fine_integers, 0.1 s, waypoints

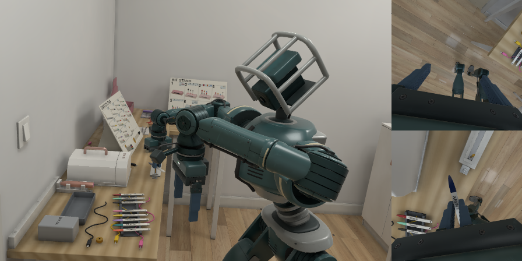R 301 -475 91, 1 0 -100, -94 -35 -1, 11. L 410 239 277, 0 0 -100, 0 -100 0, 110. Base. Camera 700 1053 712, -33 -90 -28, -94 32 9
30149,-47459,9112,-25742,17955,-95,1090,41027,23891,27679,31410,30,-19,11000,0,0,0

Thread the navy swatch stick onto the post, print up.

27575,-55033,9112,-22517,21951,-106,43,41040,23863,27779,31418,20,1,11000,5,50,6
